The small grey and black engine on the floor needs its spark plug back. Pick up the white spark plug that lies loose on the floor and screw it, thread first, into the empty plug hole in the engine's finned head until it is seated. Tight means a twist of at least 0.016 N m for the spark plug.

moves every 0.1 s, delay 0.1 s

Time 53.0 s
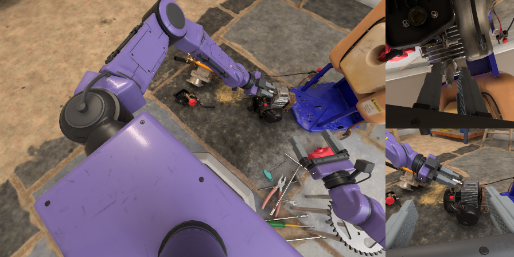C568 R595626295486520597598490516094e618561179 L591657358588547495512488599024e485571349

L500499500433464503500e503497499
L500500500433464503500
L500500500432463502500
L500500500432463502500
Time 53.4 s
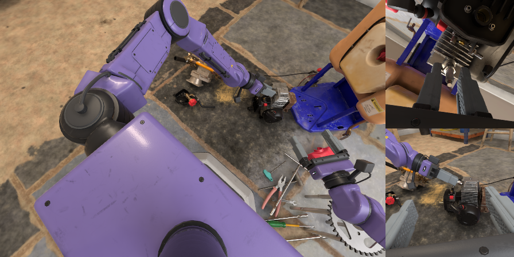C568 R595626295486520597598490516094e618561179 L591657358588547495477550584024e487570349

L500500500432463502500
L500500500432464502500
L500500500432464502500
L500500500432464503500e503498499
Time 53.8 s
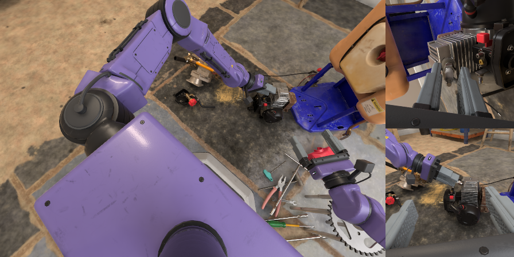C568 R595626295486520597598490516094e618561179 L591657358588547496454588513024e488569348

L500500500432464503500
L500500500435465502494
L500500500448472502500
L500500500465481501482
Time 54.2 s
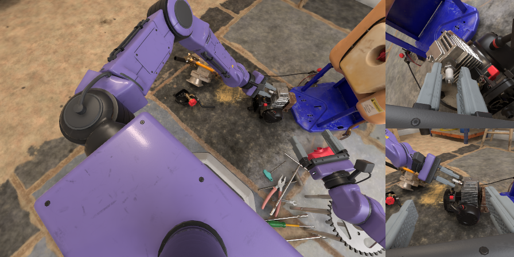C568 R595626295486520597598490516094e618561179 L591657358588547496462566435018e489568348

L500499500481490501500
L500500500
hold
L500500500503501500500
